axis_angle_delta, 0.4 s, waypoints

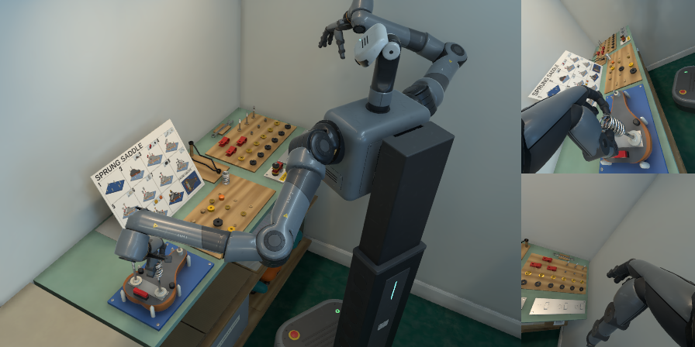R 550 -254 501, 0 0 -100, 100 0 0, 96, tips 17 -13 122, 29 106 123, 6 107 125, -18 107 121. L 170 659 178, 1 0 -100, -80 60 -1, 14, tips 17 -25 108, 26 -66 110, 6 -45 64, -13 -42 57. Base. Camera -789 953 1287, 65 -44 -62, -54 -84 3

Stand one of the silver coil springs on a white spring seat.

right position: 0.0 0.0 0.0
left position: 0.0 0.0 -3.9; rotation: 0.78 -0.41 0.48 0.1; gripper: 0.0; thumb: 0.0 -0.6 -0.1; index: -0.1 0.9 -0.4; middle: 0.0 0.0 0.0; ring: 0.0 0.0 0.0
base: 0.0 0.0 0.0
